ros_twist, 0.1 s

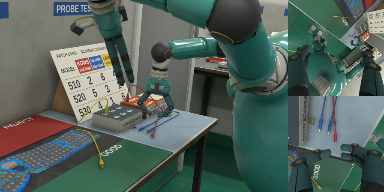R 466 -7 83, 2 -2 -100, -89 -46 -1, 21, tips 0 -19 129, 12 18 130, -12 18 130. L 307 421 366, 10 -56 -82, 71 -54 45, 126, tips 0 75 145, 12 -74 147, -12 -74 147. Base. Camera -291 1177 542, 55 -79 -27, -81 -58 8

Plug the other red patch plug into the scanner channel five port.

right_twist: {linear: {x: -0.002, y: 0.002, z: -0.078}, angular: {x: 0.08, y: 0.10, z: -0.05}}
right_gripper: {position: 0.021}
right_thumb: {thumb_x: 0.000, thumb_y: 0.000, thumb_z: 0.000}
right_index: {index_x: 0.000, index_y: 0.000, index_z: 0.000}
right_middle: {middle_x: 0.000, middle_y: 0.000, middle_z: 0.000}
left_twist: {linear: {x: 0.000, y: 0.000, z: 0.000}, angular: {x: 0.00, y: 0.00, z: 0.00}}
left_gripper: {position: 0.126}
left_thumb: {thumb_x: 0.000, thumb_y: 0.000, thumb_z: 0.000}
left_index: {index_x: 0.000, index_y: 0.000, index_z: 0.000}
left_middle: {middle_x: 0.000, middle_y: 0.000, middle_z: 0.000}
cmd_vel: {linear: {x: 0.000, y: 0.000}, angular: {z: 0.00}}
